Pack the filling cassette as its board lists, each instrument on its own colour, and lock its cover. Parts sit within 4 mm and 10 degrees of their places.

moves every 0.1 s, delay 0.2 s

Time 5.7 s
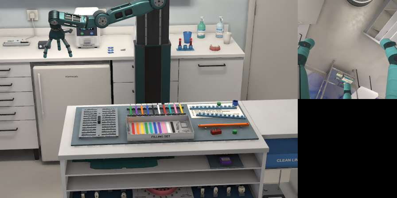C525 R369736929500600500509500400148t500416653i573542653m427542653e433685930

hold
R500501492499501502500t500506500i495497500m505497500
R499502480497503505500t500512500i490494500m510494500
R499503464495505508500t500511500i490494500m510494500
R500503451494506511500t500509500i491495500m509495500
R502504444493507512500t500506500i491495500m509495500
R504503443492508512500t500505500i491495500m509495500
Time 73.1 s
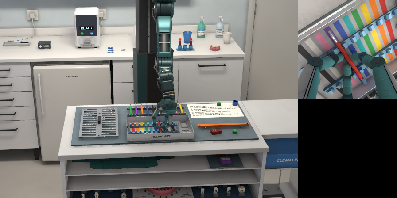C525 R516781780473596498447487584018t500483653i516509652m485509652e522732861

Rt500509497i494496498m508496498
Rt500510496i491495497m509495498
Ri489493496m509495497
Rt500506496i486492495
R498501500t500504496i484491492m506497495
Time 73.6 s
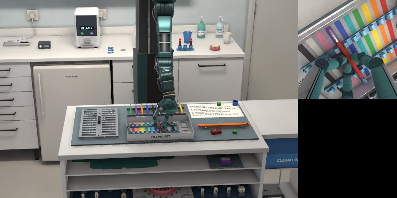C525 R516781780474596498447487583007t500491653i515509654m492505653e522732861

hold
hold
hold
R499500500
R499499500500500499500
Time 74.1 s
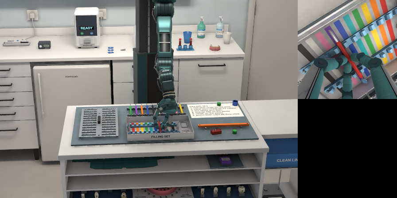C525 R516781780474596498447487583006t500491651i514508654m492505652e522732861

R499495500500500498500
R498492500501500496500
R497492500501500491500
R497496501501500486500
R497498501501500483500
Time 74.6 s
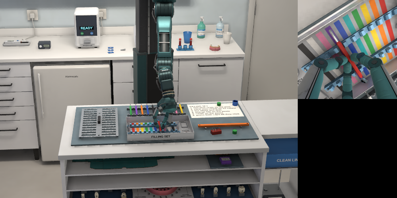C525 R516779780476597499446488583006t500492651i514508654m492505652e521731861

R497499501502500482500
R497499500502500481500
R497499500502500481500
R497499500501500481500
R498500501501500482500
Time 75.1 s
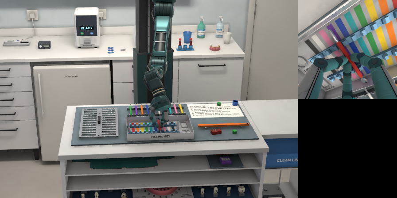C525 R515778781505600501445502583006t500492651i514508654m492505652e513729860

R498499501501500485500
R498499500501500488500
R499500500501500492500
R499500500501500495500
hold
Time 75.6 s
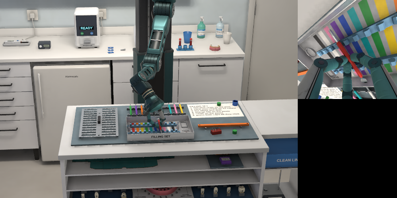C525 R515778781533594502447516583006t500492651i514508654m492505652e505726858

hold
hold
R501503500
R501506500
R501507500
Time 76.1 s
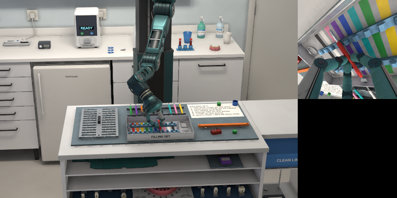C525 R515778781537593503448518584006t500492651i514508654m492505652e504724857

R501505500
hold
R500501500
hold
hold
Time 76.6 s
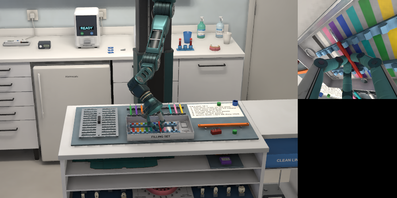C525 R515780781537593503448518584006t500492651i514508654m492505652e504724857

Rt500499501i498499498m499500500
Ri499500499
Rt500499500i499500500
Ri500500501m499500500
Rt500498500i501500500m498501500
Rt500497500i501501499
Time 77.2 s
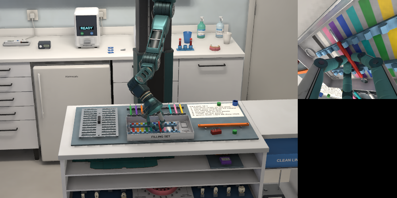C525 R515780781537593503448518584009t500491651i516509654m491505652e504724857

Rt500493500i503502498m493504500
Rt500491501i502501498m492505500
Ri500500499m494503500
Rt500497501i498499499
R501500500499500501500
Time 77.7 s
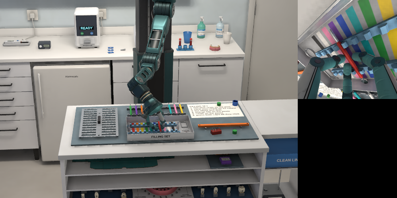C525 R515780781537593503448518584019t500484651i518511653m486508652e504724857

R501500500499500504500
R502500500499500508500
R502500500499500513500
R503501499499500516500
R503501499498500518500
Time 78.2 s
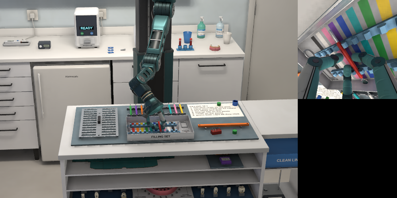C525 R515780781532595502447516583022t500481652i517510652m483510652e505726858

R503501499498500519500
R503501500498500520500
R503501500499500519500
R503501500499500517500
R502501500499500514500
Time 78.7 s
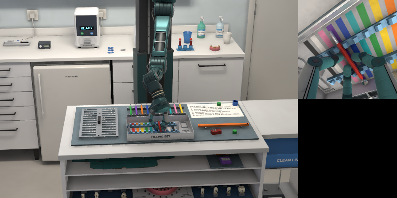C525 R516781780501600500445501583022t500481652i517510652m483510652e514730860

R502501500499500512500
R502501500499500509500
R501501500499500506500m500500501
Rm500500501
R500500500
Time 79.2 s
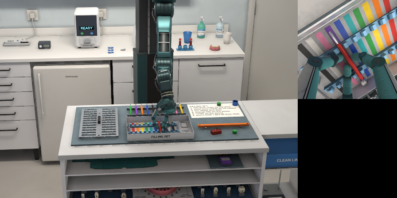C525 R516781780477597498446489583021t500481652i517510652m484509652e521732861

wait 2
Rt500509500i495497500m509495500
hold
Ri496498500m509495499
Rt500505500i495497499m508495498
Rt500506500i492496498m508495497
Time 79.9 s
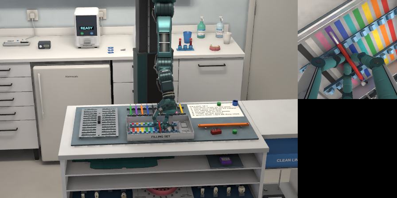C525 R516781780475597498446488583012t500487653i515509653m489507654e522732862

Rt500506499i489494496m508496496
Rt500506498i487492494m507496495
Rt500504496i485491492m503498496
Rt500503495i483490491m501500497
hold
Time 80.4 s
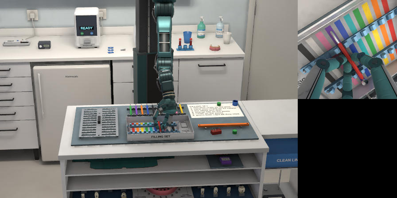C525 R516781780475597498446488583007t500491654i515509654m492504653e522732862

hold
hold
R500499500
R500497500
R500491500
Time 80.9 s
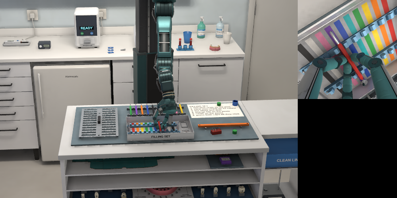C525 R516781780475597498446488583007t500490651i514508654m491505651e522732862

R497485500500500501500
R484483498
R469486495500500502500
R455493493500500503500
R447499492500500504500
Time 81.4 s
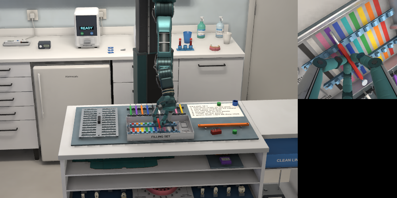C525 R514776780474596498446487583007t500490651i514508654m491505651e521731861

R447501492500500503500
R454501493500500503500
R467500495
R480500497
R491500499
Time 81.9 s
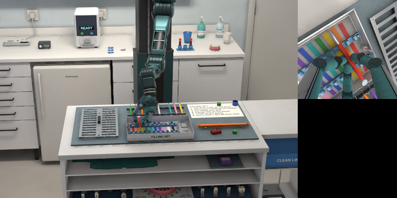C525 R489775777469595498447484583007t500490651i514508654m491505651e510726857

hold
R500500500499500501500
hold
hold
R501503500501500502500
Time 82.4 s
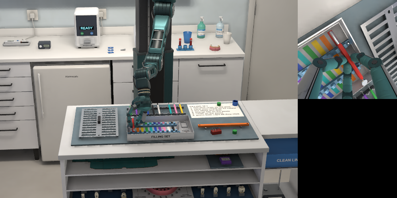C525 R483775776468595498447484583007t500490651i514508654m491505651e508724856

R501506500501499504500
R501509500501499505500
R501511501501500504500
R501511501
R500509500
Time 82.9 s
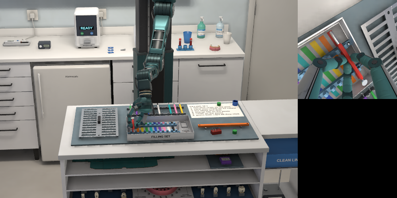C525 R483777776463593498447481583007t500490651i514508654m491505651e509725856

R499506500
R500503500
R500502500
hold
hold
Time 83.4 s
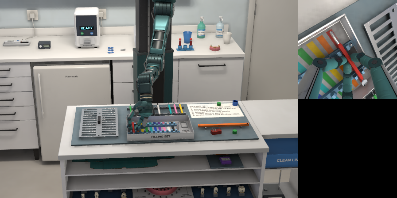C525 R483781776462592499448479583007t500490651i514508654m491505651e510725856

Rt500493503i504503500m492504500
Rt500489504i507504500m491505499
Rt500485506i510506500
Rt500483506i509505501m494504500
Rt500483506i509505502m499501501
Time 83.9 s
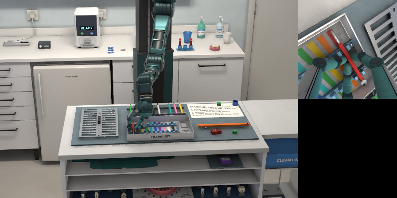C525 R484781776462592499448480583014t500489651i516509654m487508651e510725856

Rt500482505i509505504m501499501
Ri506503504
Rt500482505i503502504m502499500
Ri501501503
Rt500483504i501501503
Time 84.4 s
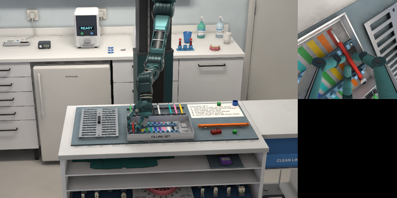C525 R484781776462593498447480583019t500486653i518510653m483510651e510725856

Rt500484504
Rt500486503i502501501
Rt500487503i502501499
R499501499t500489504i503502498
R500499500t500490505i505503498
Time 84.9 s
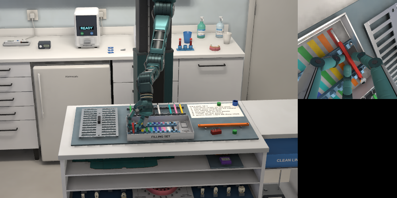C525 R484781777462592498447480582018t500485652i516510655m484509651e510725856

R501498500t500491505i505503498
R501497500t500493505
R502496500t500496503i504502502
R502494500t500500501i500500503
R503491500t500504497i492496501
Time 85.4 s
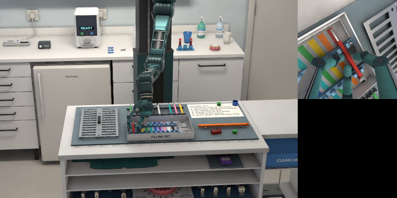C525 R484780777462592499448479583023t500483655i520512652m484509651e510726857

R503488501t500507494i491495501
R503485501t500505495
R503485501t500500499i500500499m501500501
R502489500t500498502i504502498
Rt500498502i505503498
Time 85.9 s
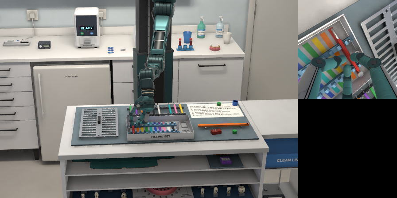C525 R485774777462592499448480583014t500488650i513508655m484509651e511726857

hold
hold
R500495502t500493500m498501500
R501491506500500499500
R502490519500500497500m498501500
